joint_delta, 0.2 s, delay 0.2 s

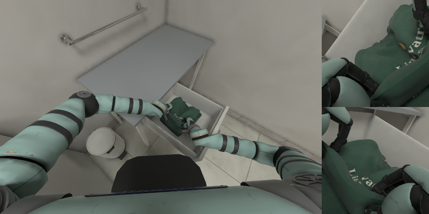R joints 21 49 -62 121 13 -81 136, 373 -155 103, 15 34 -93, 91 -41 0, 10, tips 11 36 103, 17 56 105, 4 60 104. L joints 72 20 -95 83 41 -52 80, 462 -68 103, 4 4 -100, -75 67 0, 7, tips 13 -28 105, 16 -48 105, 4 -49 105. Torso joints 233. Base. Head -3 52. Camera 137 -5 733, 51 -3 -86, -5 -100 1

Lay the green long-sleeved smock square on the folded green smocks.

R495488493484482510502490t505524488i500483494m500495498 L488500498496486505500493t503471487i500519491m500509496 B500500500
